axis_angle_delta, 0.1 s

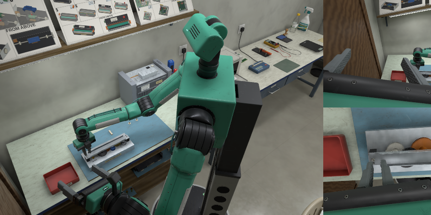R 651 8 115, 0 0 -100, -60 -80 0, 17. L 398 467 623, 89 -45 -7, -44 -82 -37, 110. Base. Camera 101 849 1278, 11 -74 -66, -99 -17 2

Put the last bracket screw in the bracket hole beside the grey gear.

right position: -1.8 -4.2 1.2; rotation: -0.06 0.05 1.00 1.3
left position: 0.0 -0.1 0.0; rotation: 0.83 -0.55 0.11 0.1
base: 0.0 0.0 0.0
